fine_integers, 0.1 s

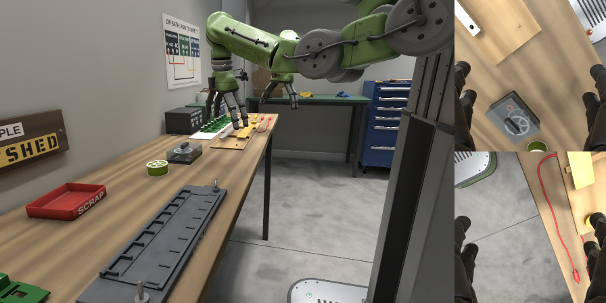R 315 -424 113, 9 4 -100, 93 -37 7, 126, tips 18 -74 147, 18 74 147, -18 74 147, -18 -74 147. L 459 -41 114, -2 -12 -99, -77 63 -6, 126, tips 18 74 147, 18 -74 147, -18 -74 147, -18 74 147. Base. Camera 265 746 267, 22 -93 -31, -97 -23 -1
31467,-42425,11335,25839,17524,1536,12610,1842,-7382,14668,1842,7363,14674,-1842,7363,14674,-1842,-7363,14674,45924,-4124,11360,13129,-27755,1527,12610,1842,7401,14657,1842,-7408,14653,-1842,-7408,14653,-1842,7409,14653,0,0,0

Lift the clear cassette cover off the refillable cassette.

33921,-41169,11161,24230,19728,1643,11665,1842,-6482,14668,1842,6463,14674,-1842,6463,14674,-1842,-6463,14674,47196,-1986,11019,10182,-29123,1572,11590,1842,6401,14657,1842,-6408,14653,-1842,-6408,14653,-1842,6409,14653,-3,-1,0
